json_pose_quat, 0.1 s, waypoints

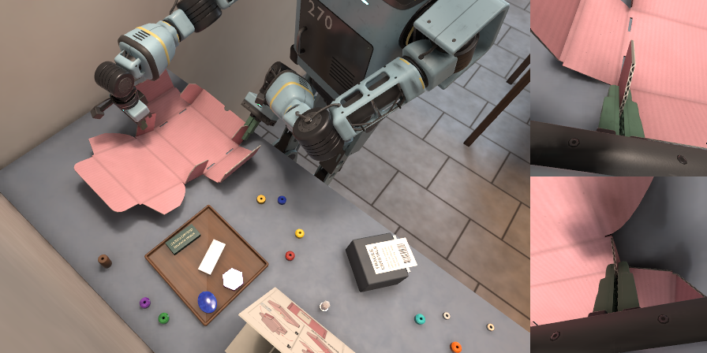R 560 -226 58, -16 -3 -99, 19 -98 0, 2. L 315 -43 33, 70 13 -70, 18 -98 0, 2. Base. Camera 747 522 976, -36 -37 -86, -80 59 8
{"right": {"position": [0.560, -0.226, 0.058], "rotation": [0.005, 0.992, 0.095, -0.079], "gripper": 0.002}, "left": {"position": [0.315, -0.043, 0.033], "rotation": [0.036, -0.918, -0.082, -0.387], "gripper": 0.002}, "base": [0.000, 0.000, 0.000]}

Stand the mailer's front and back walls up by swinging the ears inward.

{"right": {"position": [0.542, -0.230, 0.064], "rotation": [-0.005, 0.994, 0.095, 0.051], "gripper": 0.000}, "left": {"position": [0.326, -0.041, 0.038], "rotation": [0.025, -0.967, -0.086, -0.237], "gripper": 0.000}}
